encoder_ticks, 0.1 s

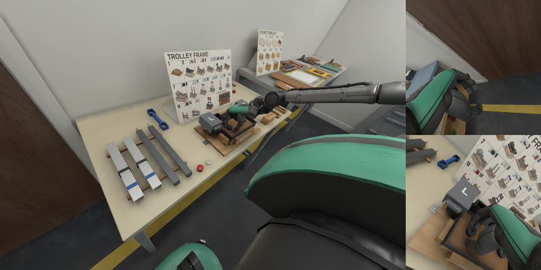R joints 51 124 -65 120 110 -22 -8, 389 -496 827, 0 0 -100, 100 3 0, 26, tips 15 26 124, 23 68 125, 7 67 125, -10 40 66, -21 39 59. L joints -34 61 72 127 65 -86 33, 391 497 929, 0 0 -100, -90 -44 0, 31, tips 15 -24 125, 24 -70 125, 6 -70 125, -10 -40 66, -21 -39 60. Torso joints 157. Base. Head -42 34. Camera 169 -59 1199, 46 -55 -69, -65 -74 16
2632,3462,1309,3415,3305,1795,1955,26,15,26,124,23,68,125,7,67,125,-10,40,66,-21,39,59,1658,2741,2862,3497,2785,1069,2420,31,15,-24,125,24,-70,125,6,-70,125,-10,-40,66,-21,-39,60,157,0,0,2048,1570,2437

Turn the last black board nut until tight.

2801,3396,1216,3340,3451,1643,1611,24,15,27,124,23,69,125,6,67,125,-10,40,66,-21,39,59,1658,2741,2862,3497,2785,1069,2419,31,15,-23,125,24,-70,125,6,-70,125,-9,-40,66,-21,-39,60,157,0,0,2048,1571,2437
